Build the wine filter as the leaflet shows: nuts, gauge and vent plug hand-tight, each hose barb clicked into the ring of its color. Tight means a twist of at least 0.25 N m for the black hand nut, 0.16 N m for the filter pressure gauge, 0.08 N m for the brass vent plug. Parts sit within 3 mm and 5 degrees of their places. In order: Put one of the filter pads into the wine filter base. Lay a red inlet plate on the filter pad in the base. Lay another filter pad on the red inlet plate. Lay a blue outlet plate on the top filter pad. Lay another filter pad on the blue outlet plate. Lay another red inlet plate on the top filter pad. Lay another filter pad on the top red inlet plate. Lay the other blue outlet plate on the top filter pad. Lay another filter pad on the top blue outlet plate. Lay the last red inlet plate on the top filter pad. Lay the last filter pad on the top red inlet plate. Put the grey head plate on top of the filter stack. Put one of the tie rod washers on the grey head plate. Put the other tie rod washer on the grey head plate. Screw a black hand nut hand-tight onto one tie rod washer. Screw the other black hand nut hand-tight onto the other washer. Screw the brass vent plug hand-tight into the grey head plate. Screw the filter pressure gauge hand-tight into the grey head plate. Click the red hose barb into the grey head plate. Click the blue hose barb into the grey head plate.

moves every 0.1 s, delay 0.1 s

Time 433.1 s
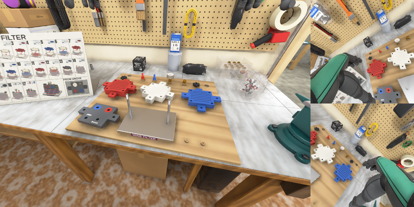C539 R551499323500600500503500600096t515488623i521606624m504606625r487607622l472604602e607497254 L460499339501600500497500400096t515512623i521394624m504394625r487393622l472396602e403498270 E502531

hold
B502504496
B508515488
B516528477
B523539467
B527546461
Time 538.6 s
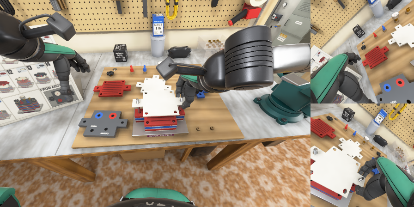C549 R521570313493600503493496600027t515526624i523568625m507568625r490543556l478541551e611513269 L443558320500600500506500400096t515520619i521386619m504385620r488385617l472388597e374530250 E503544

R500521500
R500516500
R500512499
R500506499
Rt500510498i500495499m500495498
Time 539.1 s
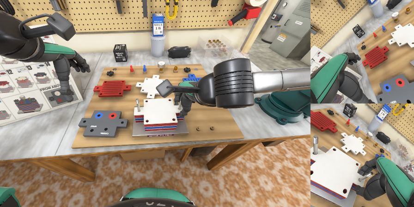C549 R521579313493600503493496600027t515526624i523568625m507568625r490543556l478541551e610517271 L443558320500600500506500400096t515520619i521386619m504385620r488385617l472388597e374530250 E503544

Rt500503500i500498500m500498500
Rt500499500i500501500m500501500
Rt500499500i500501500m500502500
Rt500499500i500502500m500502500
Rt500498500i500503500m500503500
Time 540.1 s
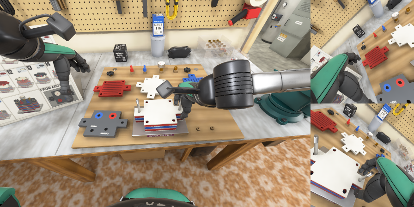C549 R521579313493600503493496600045t514517624i524577626m507577626r490541559l478540554e610517271 L443558320500600500506500400096t515520619i521386619m504385620r488385617l472388597e374530250 E503544

Rr500499505l501499504
hold
Rr500500502
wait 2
R501492501 L501492500
R504484502500500499500 L504486502500501500500t500499501i500502501m500502501r500501501l500501501
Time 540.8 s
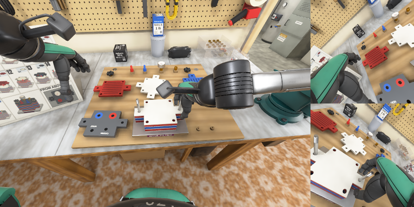C549 R521579313493600503493496600046t515516624i524578626m507578626r490540566l479539559e610517271 L443558320500600500506500400096t515520619i521386619m504385620r488385617l472388597e374530250 E503544

R516481505e510493483 L517491506500507500500t500496501m500501500
R529481510499500499500 L530502511500513500500t500499501i500501501m500501501
R540480514499500498500 L540510515500517500500e513491529
R546480516499500498500 L545513517500519500500t500501500e516491532
R548481517499500498500 L546513517501519500500
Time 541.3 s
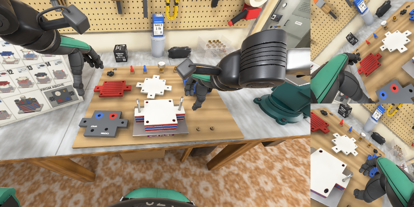C548 R532570317495600503493497600046t515516624i524578626m507578626r490540566l479539559e618517261 L455557325500600500490500401096t515519620i521387621m504387621r488386618l472389598e378527260 E503544

R547482517499501498500 L545514517501519500500
R543481516499501497500 L544513517501519499500
R538484513 L544515517500520499500
R529488510499500498500 L544515517500520499500e525501530
R520492507 L545514517500519499500e528500529
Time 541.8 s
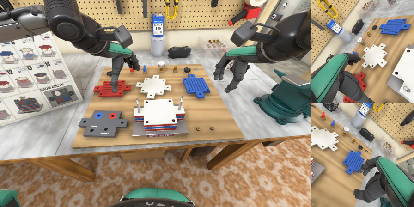C549 R556560325499600501493499600046t515516624i524578626m507578626r490540566l479539559e625522246 L479564333500600499455500411096t515519620i521387621m504387621r488386618l472389598e389525278 E503544

R510496504 L545514517501519499500
L545514517501519499500
L545515517501519499500
L545514518501519499500
L545514518500519499500
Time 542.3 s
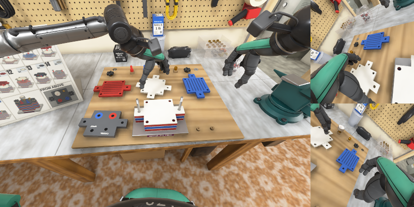C549 R562558327500600500493500600046t515516624i524578626m507578626r490540566l479539559e626523244 L503571342500600499427500432096t515519620i521387621m504387621r488386618l472389598e407528293 E503544

L545514517500519500500e543508519
L545514517501519499500
L545513518501519499500
L545514518501520499500
R500499500 L545513518501519500500
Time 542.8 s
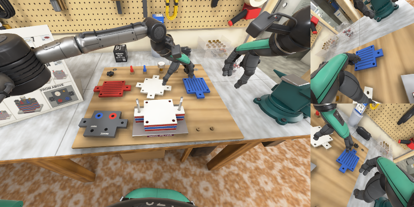C548 R562558327500600500493500600046t515516624i524578626m507578626r490540566l479539559e626523244 L528579352500600498408500462096t515519620i521387621m504387621r488386618l472389598e431534303 E503544

L541512516501517500500
L537511514501515499500
L526512510500511499500
L515513505500507500500
L506509503501503500500
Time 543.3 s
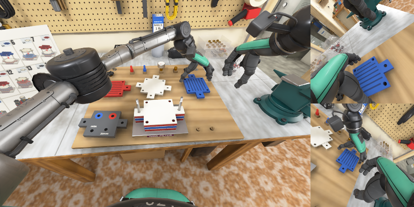C549 R562558327500600500493500600046t515516624i524578626m507578626r490540566l479539559e625523244 L548586359500600498400500491096t515519620i521387621m504387621r488386618l472389598e464540302 E503544

hold
hold
hold
L500504498
L500509495
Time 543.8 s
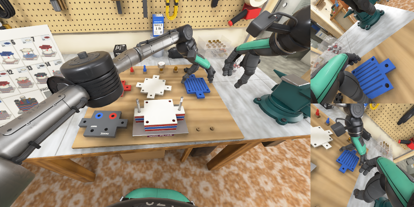C549 R562558327500600500493500600046t515516624i524578626m507578626r490540566l479539559e626523244 L550589360500600498400500493096t515519620i521387621m504387621r488386618l472389598e469540301 E503544

L499512496500500499500
L499512498
L499507500
hold
hold
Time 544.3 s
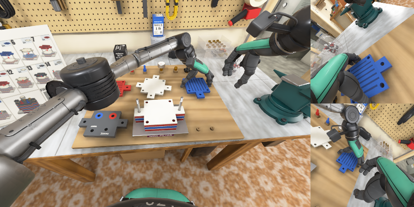C549 R562558327500600500493500600046t515516624i524578626m507578626r490540566l479539559e626523244 L549594359501600498400501493096t515519620i521387621m504387621r488386618l472389598e466544301 E503544

Lt500497502i500504503m500503502r500505502l500507505
Lt500491504i500510505m500508504r500511503l501509506
Lt500488504i500513504m500512503r500513503
Lt500494502i500503501m500511501l500504502
Lt500501500i500498500m500504501r500502501l500503502
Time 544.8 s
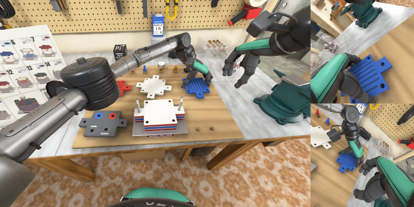C548 R562558327500600500493500600046t515516624i524578626m507578626r490540566l479539559e626523244 L549594359501600498400501493096t515514622i521395624m504396625r488397621l472398604e466544301 E503544

Lt500497501i500498500m500500501l500501501
Lt500490503i500503501
Lt500488503m500501500r499500500
Li500504501m500503500r500501500
Lt499491502m500504500
Ll500499500
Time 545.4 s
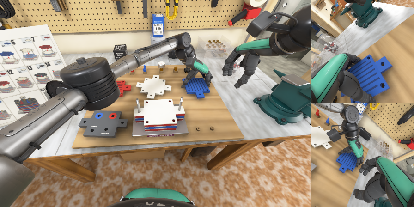C548 R562558327500600500493500600046t515516624i524578626m507578626r490540566l479539559e626523244 L549594359501600498400501493096t516513623i521394624m504396625r487396621l473401605e466543301 E503544

Lr500502501
hold
hold
R500493499
R501489497
R507495489
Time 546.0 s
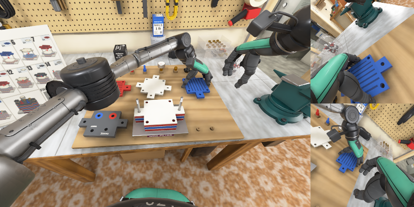C549 R562557327500600500493500600046t515516624i524578626m507578626r490540566l479539559e626523244 L549594359501600498400501493096t515513622i521394624m504396625r488396622l472400605e466544301 E503544

R513506481
R515514476
R515517476
R512514481
R507509487
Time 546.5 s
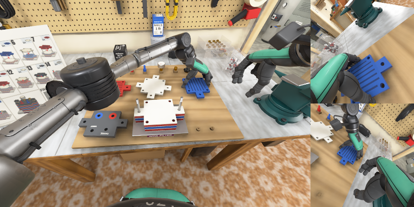C548 R568561317500600501493499600046t515516624i524578626m507578626r490540566l479539559e628530233 L549594359501600499400501493096t515513622i521394624m504396625r488396622l472400605e466544301 E503544

R503505494
hold
R500500500 Lt499492502r501501500
L500500500
hold
L500497500
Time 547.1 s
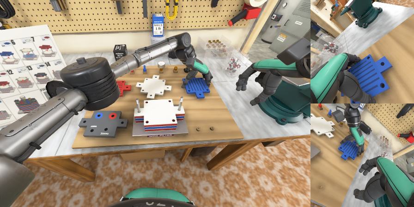C548 R570563314500600500493500600046t515516624i524578626m507578626r490540566l479539559e629533228 L549594359501600498400501493096t515513622i521394624m504396625r488396622l472400605e466544301 E503544

L500493500
L500487500
L499481499
L498471497e491483504
L495464494e485479505
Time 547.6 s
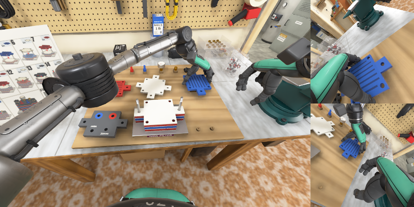C549 R570563314500600500493500600046t515516624i524578626m507578626r490540566l479539559e629533228 L549587358501600498400501493096t515513622i521394624m504396625r488396622l472400605e465541301 E503544

L491466491500497500500e478481507
L489471489500494500500
L488479487499488500500
L488483487499484500500
L487487485500482500500
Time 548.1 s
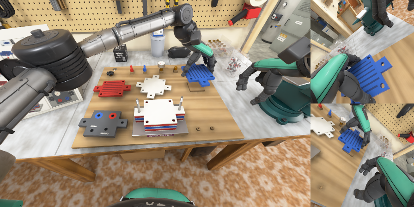C549 R570563314500600500493500600046t515516624i524578626m507578626r490540566l479539559e629533228 L544572353501600499402501480096t515513622i521394624m504396625r488396622l472400605e452532304 E503544

L485488484500481500500
L483489482499481500500e470480496
L482491481499482500500e472479494
L482492480500482499500
L482492480500481499500
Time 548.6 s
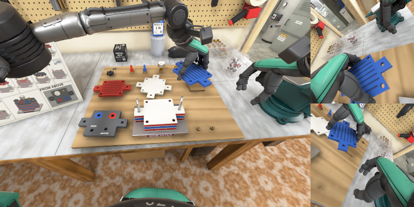C549 R570563314500600500493500600046t515516624i524578626m507578626r490540566l479539559e629533228 L536566344502600499414501449096t515513622i521394624m504396625r488396622l472400605e435522303 E503544

L482492480499481500500
L481492480499481501500
L482491480499481500500
L482492480500481500500e488483491
L481492480500482500500e491483491
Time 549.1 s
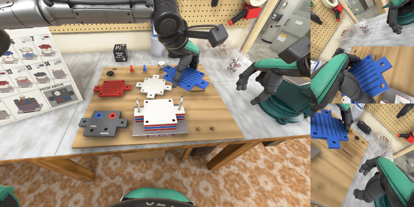C549 R570563314500600500493500600046t515516624i524578626m507578626r490540566l479539559e629533228 L526562333503600500438502422096t515513622i521394624m504396625r488396622l472400605e425514298 E503544

L482492479499482500500t500491503r499501500
L482492480499481500500
L482492480499481501500
L481491480499481501500
L482492480499482501500
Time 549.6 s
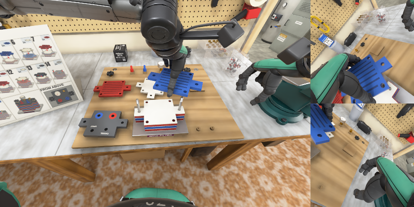C549 R570563314500600500493500600046t515516624i524578626m507578626r490540566l479539559e629533228 L516559323503600501468502405096t515513623i521394624m504396625r487395621l472400605e420507294 E503544

L482492480500482500500e499486492
L482493480500481500500
L484498482499482501500
L487503485499485501500
L492510491499492501500
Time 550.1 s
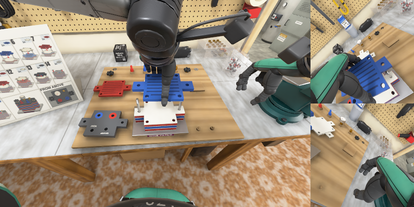C549 R570563314500600500493500600046t515516624i524578626m507578626r490540566l479539559e629533228 L506556313503600502501502400096t515513623i521394624m504396625r487395621l472400605e419501291 E503544

L497514496
L499510499
hold
L500500499
hold
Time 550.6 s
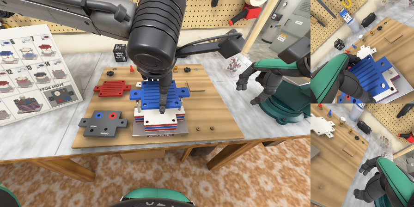C549 R570563314500600500493500600046t515516624i524578626m507578626r490540566l479539559e629533228 L505561311502600501505501400096t515513623i521394624m504396625r487395621l472400605e419501291 E503544

L500500500t498491502r501502500
L501502501498500501500
L502505501497499501500
L502504500
L501501499499500500500
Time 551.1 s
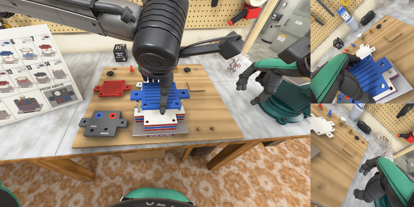C549 R570563314500600500493500600046t515516624i524578626m507578626r490540566l479539559e629533228 L505562311501600499506499400096t514513623i521394624m504396625r488395621l472400605e420502292 E503544

Lt500492502m500505501r500503501
L499499500
hold
L499502500501500500500
L500505500501499499500
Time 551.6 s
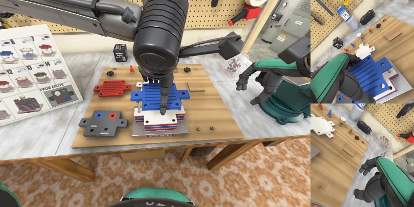C549 R570563314500600500493500600046t515516624i524578626m507578626r490540566l479539559e629533228 L505562311501600498506498400096t515513622i521394624m504396625r488396621l472400605e421502292 E503544

L500506500
L500505500
L500503500
hold
hold
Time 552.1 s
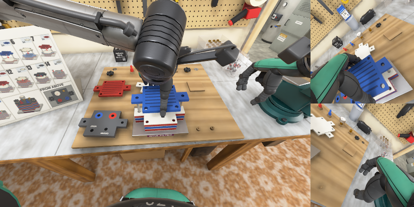C549 R570563314500600500493500600046t515516624i524578626m507578626r490540566l479539559e629533228 L505565311502600499507499400096t515513622i521394624m504396625r488396621l472400605e421503293 E503544

hold
L500504499501500500500e502499500
L500510499e503500501
L500515500e503504503
L500519500e504506504
L500520499
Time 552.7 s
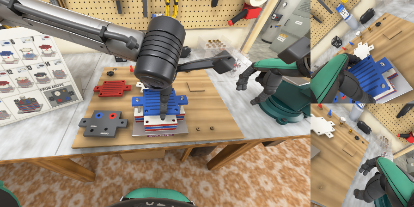C549 R570563314500600500493500600046t515516624i524578626m507578626r490540566l479539559e629533228 L505569311502600500507500400096t515513622i521394624m504396625r488396621l472400605e421504294 E503544

L500519499t500493502m501503500r500501500
L500516500t500498501i500501500m500501500
L500512500t500501500i500499500m500499500r500499500
L500506500t500501500i500498499m500499500l500499499
Lt500501500i500498499m500498500r500498500l500498499
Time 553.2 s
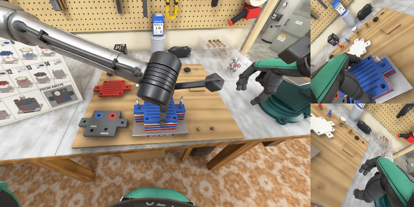C549 R570563314500600500493500600046t515516624i524578626m507578626r490540566l479539559e629533228 L505578311502600500507500400096t515515622i521394624m504395625r488395621l472400605e423508296 E503544

Lt500501499i500497498m500497499r500497500l500497499
Lt500504498i500494496m500494497r500494498l500494496
Lt500508495i500491494m500492496r500492496l501494496
Lt500505497i500493496l500493496
R500498500 L500498499i500497499
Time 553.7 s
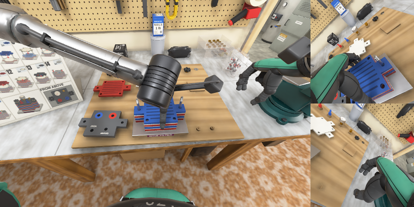C549 R570563314500600500493500600046t515516624i524578626m507578626r490540566l479539559e629533228 L505579311502600500507500400096t515519620i521387619m504389622r488389619l473396602e423508296 E503544

R499492500 L500493500t500499500i500502501l499496497
R497487501500502500500 L497487501i500503502l499496497
R488490504500508500500 L486485503
R479498507500514499500 L473487505500500501500
R473504509500518499500e492475538 L461490508e459501480
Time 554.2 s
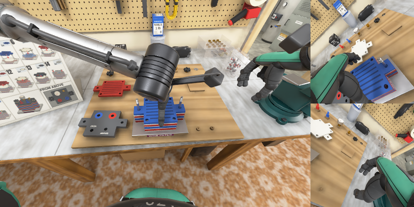C549 R568559315500600500499500600046t515516624i524578626m507578626r490540566l479539559e628530232 L503575311502600500507500400096t515520618i521386619m504386621r488385617l472388597e419507294 E503544

R472507510500519500500e487472541 L454492509e452504473
R472507510500519500500 L452492510e450510469
R472508509500519500500 L452492509e453515466
R473508510501519499500 L452492509e457515462
R473508510501519499500 L453493509
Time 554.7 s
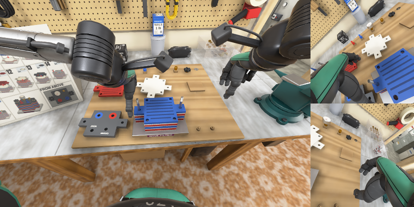C549 R553563320500600500532500595046t515516624i524578626m507578626r490540566l479539559e621516254 L480570316502600500506500400096t515520618i521386620m504386621r488385617l472388597e395511279 E503544

R472507510500519500500 L453492510
R472507510500519500500 L452493510
R472507510501519500500 L452493510
R472508510501519500500 L454492510500500501500
R473508510500519500500e458495529 L458493509
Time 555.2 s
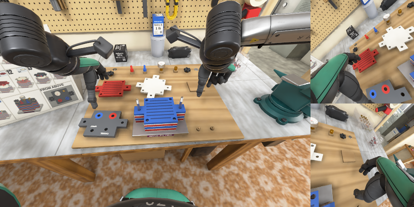C549 R538567325501600501563499577046t515516624i524578626m507578626r490540566l479539559e602508276 L454566322501600500507500400096t515520618i521386620m504386621r488385617l472388597e378523257 E503544

R473508510500519500500e455489523 L464494508
R473507510500519500500e451483517 L473495506
R472506510501519500500e450482512 L482496504
R472507510501519500500e452490511 L491498501
R473507511500519500500e454501512
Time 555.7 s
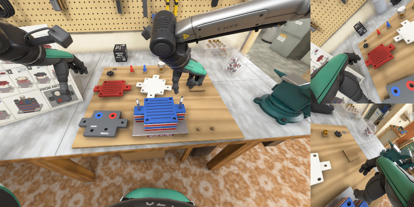C549 R523571330502600501587498550046t515516624i524578626m507578626r490540566l479539559e577502287 L436563326500600500506500400096t515520618i521386620m504386621r488385617l472388597e373530245 E503544

R473507511500519500500
R473508510500519500500
R473508510501518500500
R472507510501518500500e465528510 L500500500
R473507510501518500500e467536510
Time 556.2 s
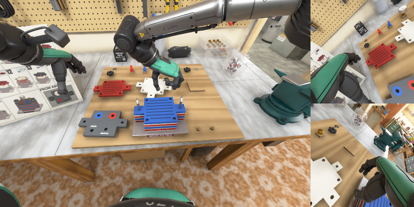C549 R508575336502600500599498516046t515516624i524578626m507578626r490540566l479539559e554507293 L435563326500600500507500400096t515520618i521386620m504386621r488385617l472388597e373531245 E503544

R475510510501518500500
R479514509501516500500
R483517507500512500500
R490519503500506500500
R496518501501502500500
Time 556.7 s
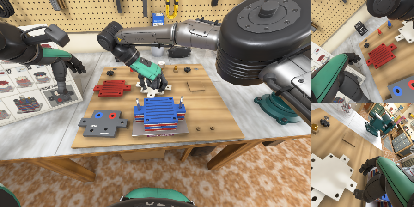C549 R496582340503600499599497486046t515516624i524578626m507578626r490540566l479539559e536522295 L435563326500600500507500400096t515520618i521386620m504386621r488385617l472388597e373531245 E503544

R500511501
hold
hold
hold
R500504499e504506501
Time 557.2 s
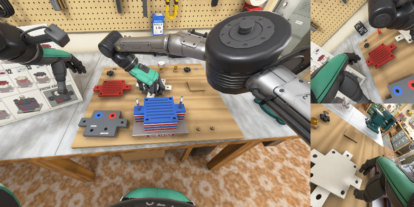C549 R495587341503600500599497484046t515516624i524578626m507578626r490540566l479539559e533525295 L435563326500600500507500400096t515520618i521386620m504386621r488385617l472388597e373531245 E503544

R500509498500499501500e505510503
R500512498e504510502
R500511499e502509501
hold
R500502500
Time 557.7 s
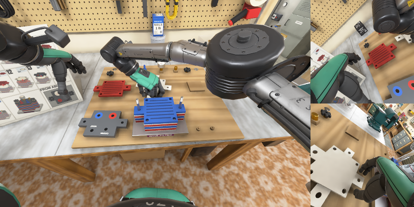C549 R494591340502600500599498485046t515516624i524578626m507578626r490540566l479539559e535530295 L435563326500600500507500400096t515520618i521386620m504386621r488385617l472388597e373531245 E503544

hold
Rt500503500i500496500m500497500
Rt500509500i500491500m500491500
Rt500502500i500498500m500498500
Rt501507499i500497499m499497499r500500499l500500499
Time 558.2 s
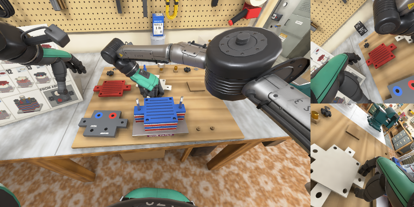C549 R494592340502600500599498485036t515521624i524572626m507572626r490540566l479539559e535530296 L435563326500600500507500400096t515520618i521386620m504386621r488385617l472388597e373531245 E503544

Rt500503500i500495500m500495500r500501500l501500500
Rt500504500m500495500
Rt500503500i500496500m500496500r500500501l500500501
Ri500499499m500499499
Rt501509498i499497499m500497499r500500498l500501498
Rt501515496i499494498m500495498r500500497
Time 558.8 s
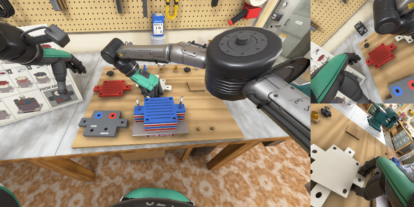C549 R494592340502600500599498485029t515524624i524568625m507569625r490540566l478539560e535530295 L435563326500600500507500400096t515520618i521386620m504386621r488385617l472388597e373531245 E503544

Rr500500497l501501497
Ri499492498m499493498r500500497l501501498
Rr500500497l501500498
Rr500500497l500500498
Rr500500497l500500498
hold
Rr500501497l500501498
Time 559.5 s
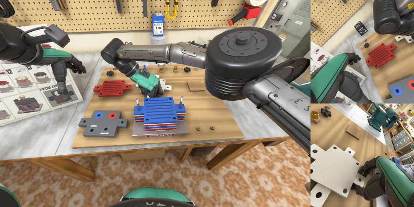C549 R494592340502600500599498485027t515526624i523568625m506568625r490540560l479540554e535530295 L435563326500600500507500400096t515520618i521386620m504386621r488385617l472388597e373531245 E503544

hold
hold
R500496500r500501498l500501498
R500492500
R501487499
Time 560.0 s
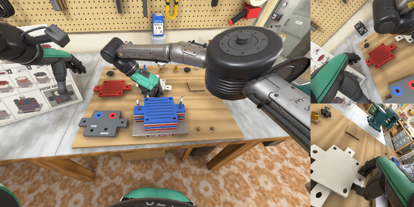C549 R494591341502600500599498485027t515526624i523568625m506568625r490542556l478542552e535530295 L435563326500600500507500400096t515520618i521386620m504386621r488385617l472388597e373531245 E503544

R502484498500499500500r499502499e503487500
R504483496500494500500
R506484493500487500500
R509486491500483500500e527489504
R510487490501482500500e529490503
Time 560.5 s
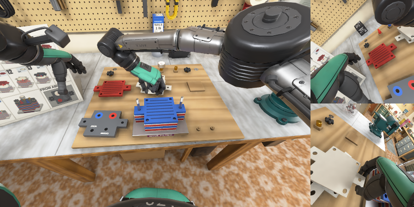C549 R496583338502600500600498498027t515526624i523568625m506568625r490543555l478542551e540523296 L435563326500600500507500400096t515520618i521386620m504386621r488385617l472388597e373531245 E503544

R510489490501482500500e528485500
R509488489500481500500e523476496
R509489489500481500500e519468492
R510488489500482500500e517465489
R510487489500482500500e519473490
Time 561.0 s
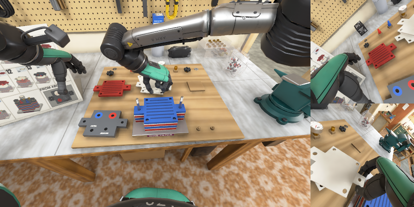C549 R502577333501600503595498532027t515526624i523568625m506568625r490543555l478542551e553512295 L435563326500600500507500400096t515520618i521386620m504386621r488385617l472388597e373531245 E503544

R510488489500482500500e523483492
R510488490500482500500e525487492
R510488490500481500500
R510488490500481500500
R510488489500482500500
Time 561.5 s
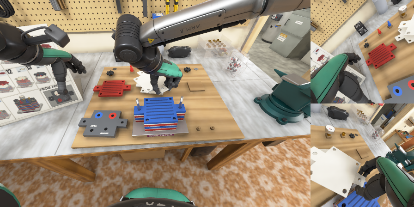C549 R507570327500600504578498563027t515526624i523568625m506568625r490543555l478542551e566502290 L435563326500600500507500400096t515520618i521386620m504386621r488385617l472388597e373531245 E503544

R510488489500482501500
R509488490500482501500
R510488490500481501500
R510489490500481501500
R510488489500482500500
